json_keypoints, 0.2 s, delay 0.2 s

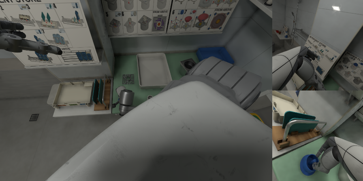R 414 -186 60, -1 -4 -100, 97 -26 0, 10, tips 15 32 134, 16 70 136, 7 47 81, -11 43 72. L 404 -19 634, 27 -76 -59, -94 -34 0, 104, tips 9 10 133, 25 -112 135, 7 -113 135, -11 -113 131. Base. Camera 101 -44 780, 35 -32 -88, -67 -74 0
{"right": {"points": [415.6, -181.0, 180.3, 399.4, -182.3, 60.4, 428.5, -190.1, 60.4], "thumb": [15.5, 32.1, 134.4], "index": [16.4, 69.7, 135.5], "middle": [6.9, 47.1, 80.6], "ring": [-11.0, 43.2, 71.6]}, "left": {"points": [370.8, 72.2, 704.7, 345.3, -40.3, 634.5, 461.7, 1.6, 634.2], "thumb": [8.8, 9.9, 133.1], "index": [24.9, -112.5, 134.8], "middle": [6.5, -112.5, 135.3], "ring": [-11.3, -113.2, 131.3]}, "base": [0.0, 0.0, 0.000]}

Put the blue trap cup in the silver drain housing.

{"right": {"points": [414.7, -181.4, 173.5, 403.7, -183.9, 53.6, 423.0, -189.1, 53.6], "thumb": [17.0, 40.4, 134.5], "index": [17.6, 61.2, 135.6], "middle": [6.7, 47.1, 80.5]}, "left": {"points": [370.5, 72.5, 704.7, 345.2, -40.0, 634.5, 461.6, 1.9, 634.3]}, "base": [-0.1, -0.1, 0.001]}
